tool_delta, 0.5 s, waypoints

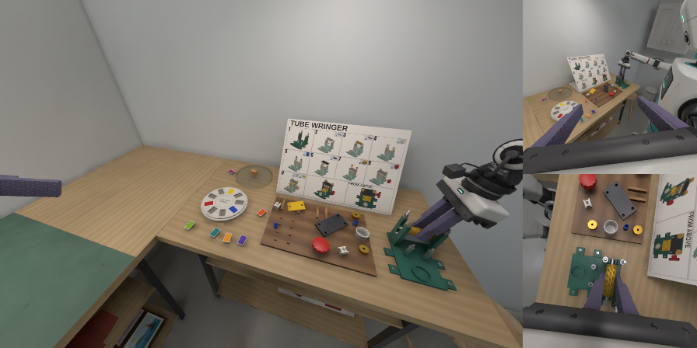R 448 418 304, -21 98 7, 29 0 96, 23. L -277 147 134, 86 38 35, 46 -25 -85, 128. Base. Camera 489, 0 58 81, 100 0 0

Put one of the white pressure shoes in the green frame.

R505500478500500500515 B500500500
